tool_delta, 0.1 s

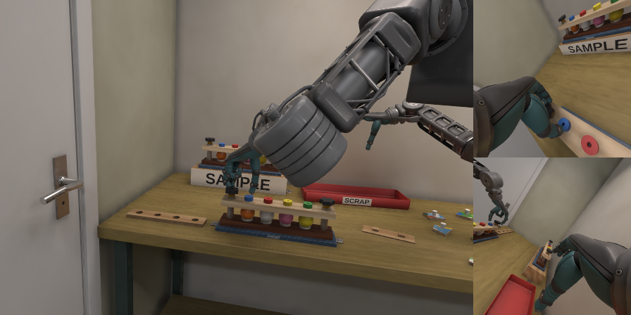R 445 164 1178, -50 87 6, -86 -50 11, 96, tips 15 -12 123, 21 106 124, 4 106 125, -13 107 122. L 35 280 879, 1 100 -2, 75 -2 -66, 57, tips 15 -15 124, 15 -86 125, 4 -88 126, -10 -40 66. Base. Camera 1263, 1 22 98, 100 -6 0

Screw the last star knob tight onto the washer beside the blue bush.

R502496499500500500500t500500500 L502526494498500497479t501500500i506505500m501538487r500500500 B500500500
